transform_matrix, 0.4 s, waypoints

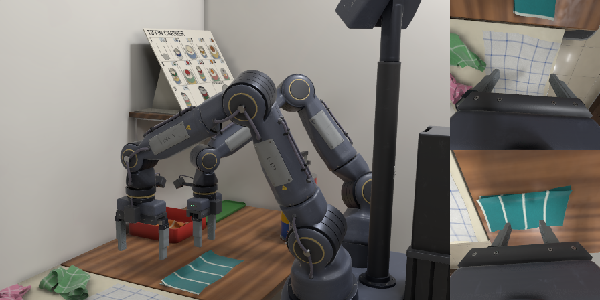R 431 52 97, 0 1 -100, -1 -100 -1, 60. L 450 310 146, 0 0 -100, -100 1 0, 108. Base. Camera -327 1354 625, 46 -87 -18, -88 -47 1
right matrix: 1.000 -0.015 -0.004 0.431 -0.014 -1.000 0.010 0.052 -0.004 -0.010 -1.000 0.097; gripper: 0.060
left matrix: -0.014 -1.000 -0.002 0.450 -1.000 0.014 0.000 0.310 0.000 0.002 -1.000 0.146; gripper: 0.108
base: 0.000 0.000 0.000

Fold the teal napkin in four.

right matrix: 1.000 -0.014 -0.001 0.434 -0.014 -1.000 0.001 0.051 -0.001 -0.001 -1.000 0.014
left matrix: -0.014 -1.000 -0.002 0.450 -1.000 0.014 0.000 0.311 0.000 0.002 -1.000 0.147
